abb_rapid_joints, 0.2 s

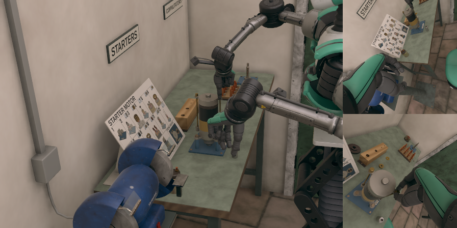R joints 99 39 -109 111 73 -108 151, 422 -196 241, 0 0 -100, 16 -99 0, 0, tips 16 36 124, 16 56 126, 6 45 63, -10 43 55, -22 41 51. L joints 102 120 -90 130 116 -72 -41, 273 370 343, 0 -1 -100, -64 77 -1, 24, tips 15 -27 124, 23 -67 125, 6 -66 125, -10 -41 66, -21 -39 60. Torso joints 391. Base. Camera 74 1404 956, 29 -85 -44, -95 -30 -5
T_ROB_R: MoveAbsJ [98.8,39.2,-108.9,111.1,73.0,-107.7,151.0], vmax, fine, tool0;
T_ROB_R: g_MoveTo 0.0;
T_ROB_R: Set_thumb [15.7,35.8,124.2];
T_ROB_R: Set_index [15.9,56.5,125.6];
T_ROB_R: Set_middle [6.4,44.6,63.3];
T_ROB_R: Set_ring [-9.9,43.4,55.5];
T_ROB_R: Set_little [-21.8,41.3,51.2];
T_ROB_L: MoveAbsJ [102.0,120.2,-89.7,130.1,116.3,-72.5,-41.2], vmax, fine, tool0;
T_ROB_L: g_MoveTo 24.4;
T_ROB_L: Set_thumb [14.7,-27.4,124.0];
T_ROB_L: Set_index [23.4,-67.2,125.0];
T_ROB_L: Set_middle [6.2,-66.5,124.7];
T_ROB_L: Set_ring [-9.8,-40.5,66.0];
T_ROB_L: Set_little [-21.1,-39.2,59.8];
Set_torso [391.2];
Set_base [0.0,0.0,0.0];

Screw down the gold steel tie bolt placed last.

T_ROB_R: MoveAbsJ [99.0,39.9,-109.2,112.0,71.9,-107.0,149.4], vmax, fine, tool0;
T_ROB_R: Set_thumb [15.8,34.8,124.2];
T_ROB_R: Set_index [15.9,57.5,125.7];
T_ROB_R: Set_middle [6.3,44.1,63.8];
T_ROB_R: Set_ring [-10.0,43.7,55.2];
T_ROB_R: Set_little [-21.4,41.3,51.3];
T_ROB_L: MoveAbsJ [102.0,120.2,-89.7,130.2,116.2,-72.4,-41.1], vmax, fine, tool0;
T_ROB_L: g_MoveTo 24.6;
T_ROB_L: Set_thumb [14.5,-27.3,124.0];
T_ROB_L: Set_middle [6.2,-66.6,124.7];
T_ROB_L: Set_little [-20.8,-39.2,59.9];
Set_base [0.0,0.2,0.0];
